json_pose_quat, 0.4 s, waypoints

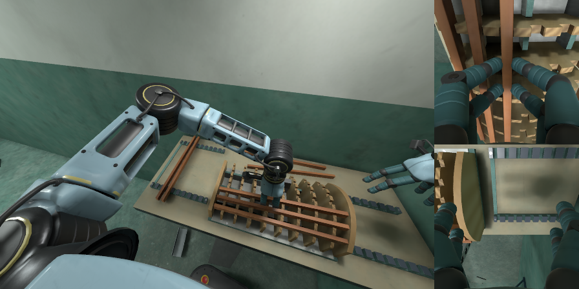R 532 -361 227, 0 0 -100, 14 -99 0, 112, tips 19 -66 131, 19 66 131, -19 66 131, -19 -66 131. L 414 -39 126, 5 -13 -99, 99 12 3, 8, tips 19 12 130, 19 -12 130, -19 -11 130, -19 13 130. Base. Camera 128 32 619, 65 29 -70, 41 -91 0
{"right": {"position": [0.532, -0.361, 0.227], "rotation": [0.001, -0.997, -0.071, 0.002], "gripper": 0.112, "thumb": [0.019, -0.066, 0.131], "index": [0.019, 0.066, 0.131], "middle": [-0.019, 0.066, 0.131], "ring": [-0.019, -0.066, 0.131]}, "left": {"position": [0.414, -0.039, 0.126], "rotation": [0.062, 0.663, 0.745, -0.035], "gripper": 0.008, "thumb": [0.019, 0.012, 0.130], "index": [0.019, -0.012, 0.130], "middle": [-0.019, -0.011, 0.130], "ring": [-0.019, 0.013, 0.130]}, "base": [0.000, 0.000, 0.000]}

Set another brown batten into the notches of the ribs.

{"left": {"position": [0.414, -0.039, 0.125], "rotation": [0.061, 0.664, 0.745, -0.036], "gripper": 0.016, "thumb": [0.019, 0.016, 0.130], "index": [0.019, -0.017, 0.130], "middle": [-0.019, -0.016, 0.130], "ring": [-0.019, 0.016, 0.130]}}
